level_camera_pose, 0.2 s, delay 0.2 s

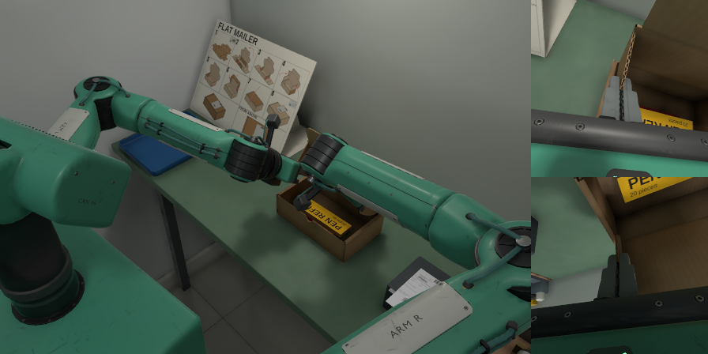R 188 682 720, 44 82 36, -57 -5 82, 2. L 61 699 853, 55 59 59, 76 -5 -65, 2. Base. Camera 826, -2 65 76, 100 3 0
R547670430544582536443495582002 L515675463555559559576495435002 B500500500

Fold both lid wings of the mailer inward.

R543677426561561550441492580000 L512682461566533568574491433000
